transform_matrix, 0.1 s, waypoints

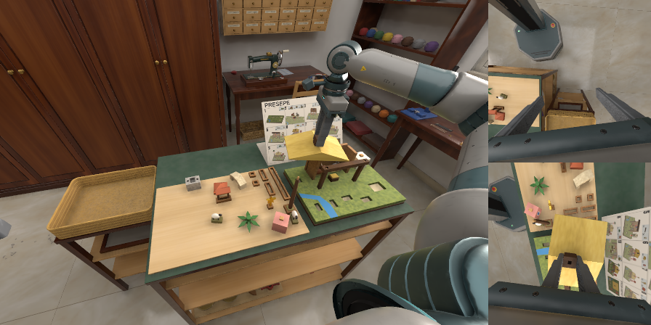R 507 -524 1058, -1 0 -100, 88 -48 -1, 30. L 462 316 1150, 0 0 -100, 0 100 0, 128. Base. Head -27 41. Camera 129 -39 1447, 67 -34 -66, -45 -89 0
right matrix: 0.484 0.875 -0.007 0.507 0.875 -0.484 0.004 -0.524 0.000 -0.008 -1.000 1.058; gripper: 0.030
left matrix: -1.000 -0.001 -0.002 0.462 -0.001 1.000 -0.001 0.316 0.002 -0.001 -1.000 1.150; gripper: 0.128
base: 0.000 0.000 0.000
head: -0.471 0.724

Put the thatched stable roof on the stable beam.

right matrix: 0.258 0.966 -0.007 0.488 0.966 -0.258 -0.008 -0.631 -0.009 -0.005 -1.000 1.031; gripper: 0.018
left matrix: -1.000 -0.002 -0.002 0.462 -0.002 1.000 0.000 0.317 0.002 0.000 -1.000 1.150
head: -0.459 0.724
